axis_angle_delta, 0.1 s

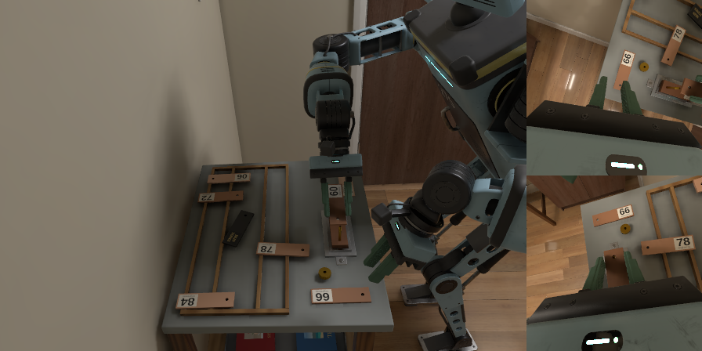R 461 257 100, 5 62 -78, 100 -10 -1, 35. L 430 440 123, 49 0 -87, 0 -100 0, 26. Base. Camera 607 932 754, 1 -78 -62, -99 6 -9

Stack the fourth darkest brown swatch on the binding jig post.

right position: -0.4 0.5 -0.5; rotation: -0.79 -0.61 -0.10 0.3; gripper: 2.5
left position: 0.0 0.0 0.0
